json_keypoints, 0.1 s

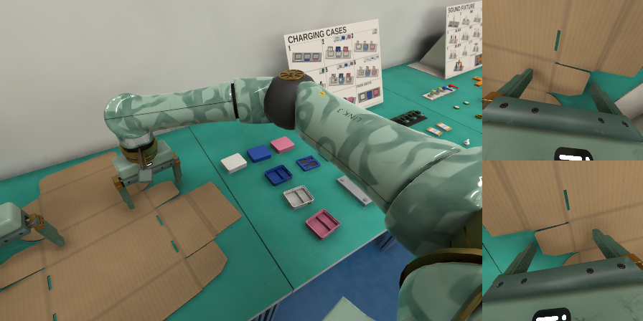R 593 -97 29, -1 3 -100, 0 100 3, 110. L 591 169 27, 0 -5 -100, 0 100 -5, 110. Base. Camera 190 -50 467, 57 -44 -69, -61 -79 0
{"right": {"points": [594.0, -101.4, 148.8, 592.7, -162.3, 26.6, 593.0, -32.3, 31.1]}, "left": {"points": [590.9, 175.1, 146.6, 590.8, 234.0, 23.5, 590.8, 104.2, 30.0]}, "base": [0.0, 0.0, 0.000]}

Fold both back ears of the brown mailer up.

{"right": {"points": [594.3, -98.9, 135.1, 592.9, -159.5, 12.8, 593.2, -29.5, 17.6]}, "left": {"points": [590.3, 172.4, 132.9, 590.3, 231.1, 9.6, 590.3, 101.2, 16.4]}, "base": [0.1, -0.2, 0.000]}
